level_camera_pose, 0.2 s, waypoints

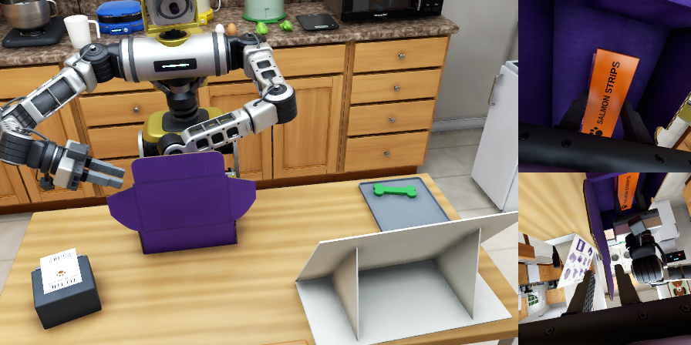R -324 600 846, 87 47 12, -14 0 99, 30. L -204 802 953, 7 100 1, -14 0 99, 47. Base. Camera 840, -1 57 82, 100 3 0
R419650462587547512486500599030 L449701488507600501486500599047 B500500500

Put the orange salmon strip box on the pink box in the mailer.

L449700488507600501486500599064
